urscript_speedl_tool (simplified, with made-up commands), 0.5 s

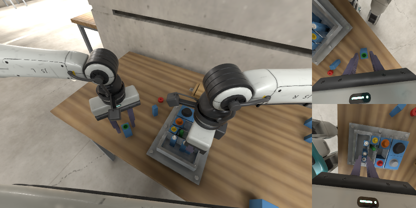R 116 407 153, 0 100 0, 49 0 87, 19. L -114 422 230, 0 100 0, -89 0 -45, 45. Base. Head 5 52. Camera 485, 0 78 62, 100 0 0

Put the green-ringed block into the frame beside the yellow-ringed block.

right: speedl(in_tool([0.000, 0.000, -0.006, 0.00, 0.00, 0.00]), a=5)
right: rq_move(188)
left: speedl(in_tool([0.000, 0.000, 0.000, 0.00, 0.00, 0.00]), a=5)
left: rq_move(205)
set_base([0.000, 0.000, 0.000])
set_head([0.00, 0.00])
